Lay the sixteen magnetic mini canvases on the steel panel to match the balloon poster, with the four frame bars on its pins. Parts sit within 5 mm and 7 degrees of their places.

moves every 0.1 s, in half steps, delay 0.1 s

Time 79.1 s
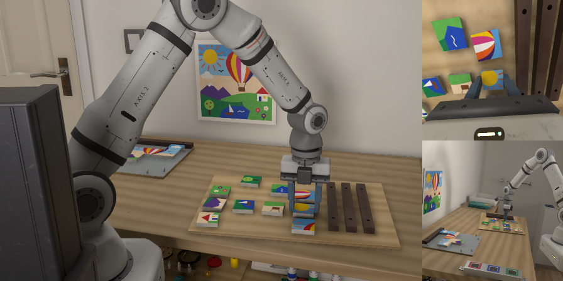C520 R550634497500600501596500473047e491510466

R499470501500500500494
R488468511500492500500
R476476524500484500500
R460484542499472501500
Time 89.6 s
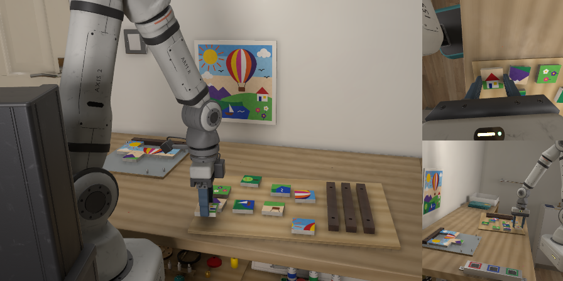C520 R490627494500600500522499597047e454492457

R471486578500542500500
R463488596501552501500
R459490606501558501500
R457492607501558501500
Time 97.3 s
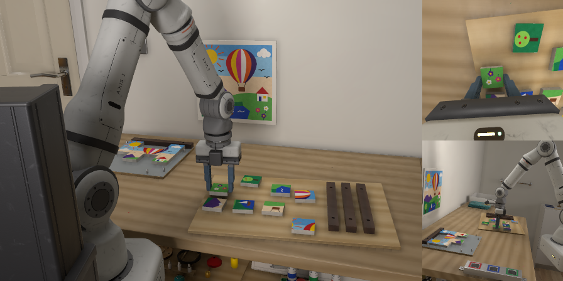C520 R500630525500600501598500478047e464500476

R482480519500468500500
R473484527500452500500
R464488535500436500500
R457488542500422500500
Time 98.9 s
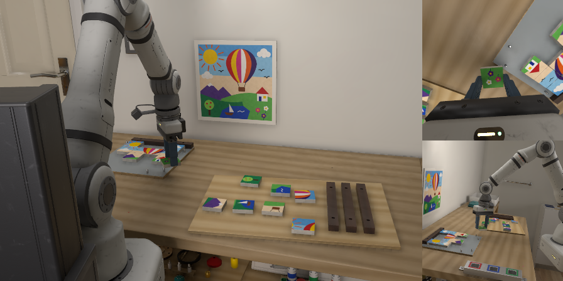C520 R464624559500600501460499592047e448504491

R456508543500418500500
R462508538501428501500
R469506531501442501500
R478506520500460500500
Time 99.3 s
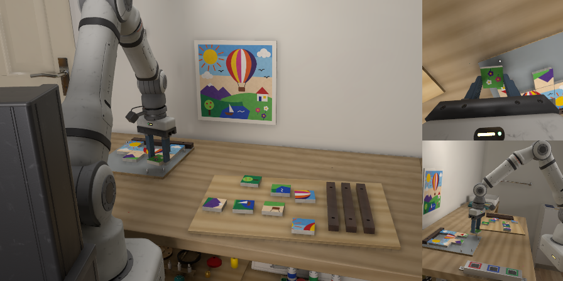C520 R454626569500600501415500552047e444508498

R487504512500478500500
R496502504500490500500
hold
hold
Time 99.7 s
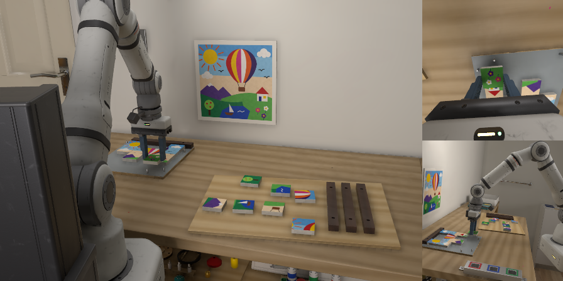C520 R451627572500600501406500533047e443510500

R500510500
R500520503
R501524504
R500520503
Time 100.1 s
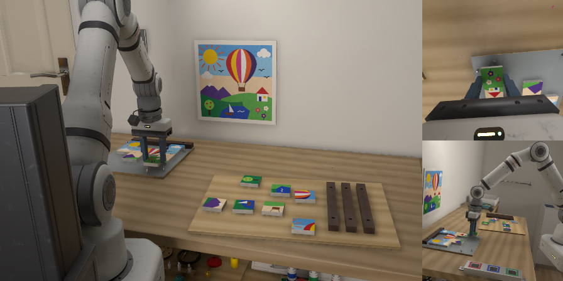C520 R451630572500600501406500534047e443511501

R500514500
R500510500
R501506501
hold
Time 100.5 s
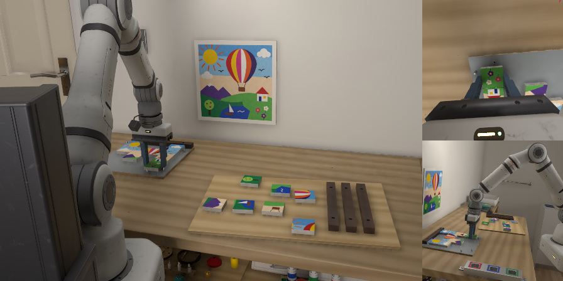C520 R451633572500600501406500534047e443513503

hold
R500500500500500500510
R500500500500500500508
hold
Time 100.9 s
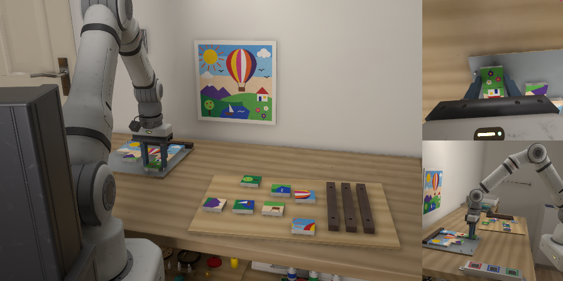C520 R451633572500600501406500533057e443513504

hold
R500492500
R500476500
R505468493500504500500
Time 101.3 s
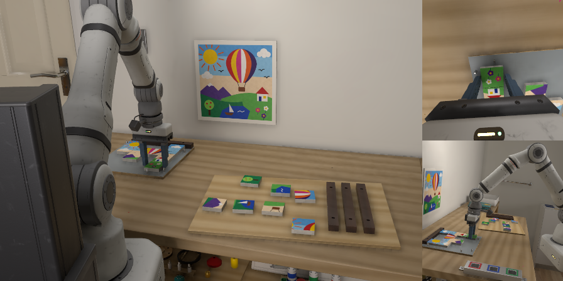C520 R451632572500600501406500533055e443513503

R515474481500510500500
R531482466500520500500
R546484450500530500500
R561484433500538500500
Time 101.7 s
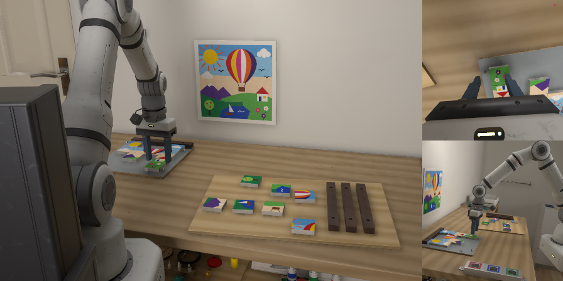C520 R457627566500600501412499547055e446507496

R571488418500546500500
R579490411500552500500
R580492410500552500500
R582496409499552499500
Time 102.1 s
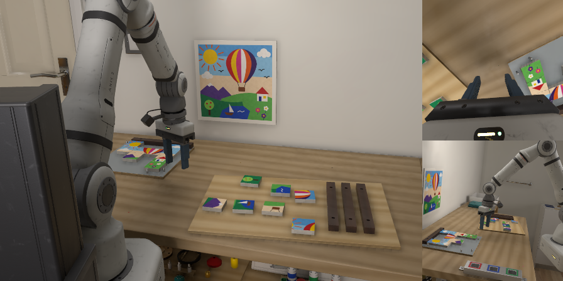C520 R474624547500600502434498576055e452501484

R580498407497554500500
R580500410500554500500
R582502409499552499500
R582506409499552499500
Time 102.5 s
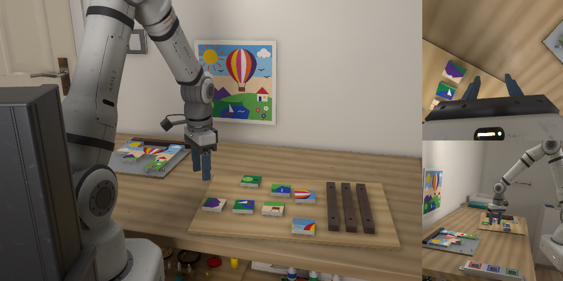C520 R492624527500600501470499595055e458497474

R582508412499552499500
R576508417499548499500
R567510428499542499500
R552510441500534500500
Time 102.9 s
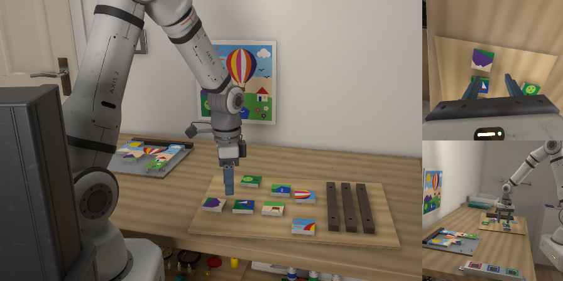C520 R508626510500600501505499600055e465497467

R537510458499524501500
R522506477497514500500
R509502492
R501500499
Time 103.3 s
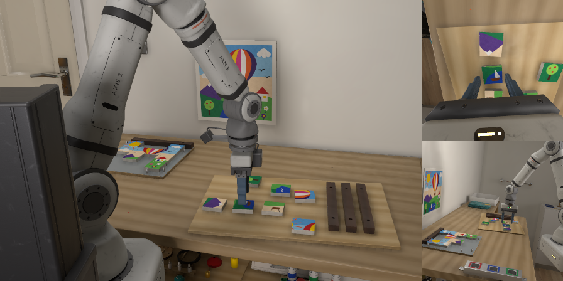C520 R514628504500600501518499598055e468498465

hold
hold
R500516500
R500530500
R501530501
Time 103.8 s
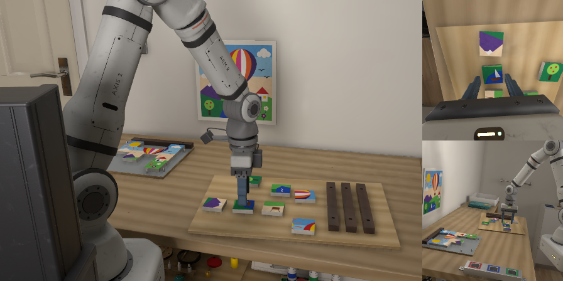C520 R514630503500600500517500598055e470499467

R500520500
hold
R500502500
hold
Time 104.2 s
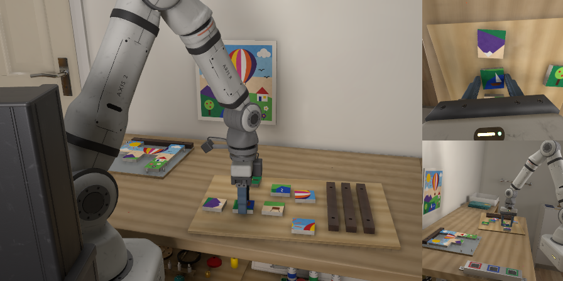C520 R514634504500600500517500598055e472500468

hold
R500500500501500499488
hold
R500498500500500500500
hold
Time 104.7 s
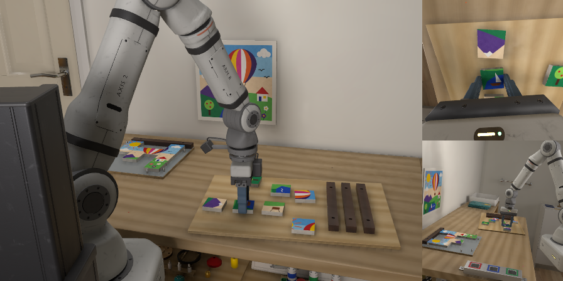C520 R514634504501600501517499598048e472500468

R500492500
R500476500
R494468505500504500494
R484472515500510500500
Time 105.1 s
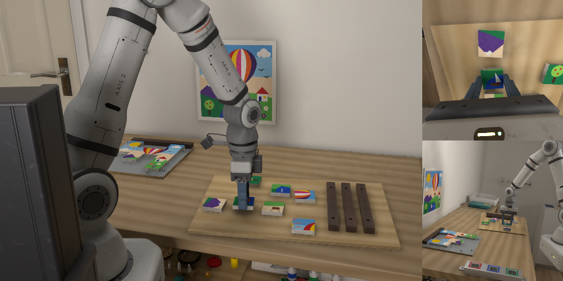C520 R514629504501600501519499598047e469498466

R468480527500518500500
R451486542500528500500
R435486557500538500500
R421488570501544501500
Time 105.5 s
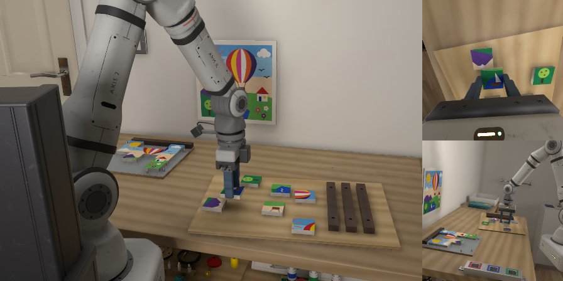C520 R503626513501600500538499592047e463497468

R415490576501548501500
R413492577501552501500
R412494578501552501500
R410498577501552501500
